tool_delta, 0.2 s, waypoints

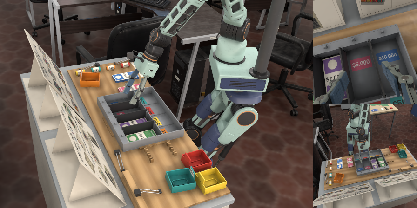R -41 987 1368, -39 90 -18, -42 1 91, 71. Base. Camera 1103, 4 60 80, 100 -7 0

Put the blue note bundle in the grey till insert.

R476551489499490500500
